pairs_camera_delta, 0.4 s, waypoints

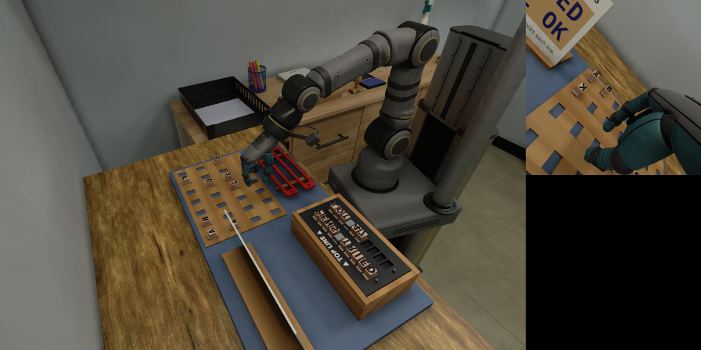R -16 8 694, -3 75 66, -89 28 -35, 10, tips 19 20 105, 17 58 106, 5 28 69. Base. Camera 550, -1 -76 -65

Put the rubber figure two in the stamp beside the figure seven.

position x=-57 y=-10 z=+52 rotation rx=-0.6 ry=+0.9 rz=-2.2 grip=+1 thumb thumb_x=+0 thumb_y=+0 thumb_z=+0 index index_x=+0 index_y=+0 index_z=+0 middle middle_x=+0 middle_y=+0 middle_z=+0
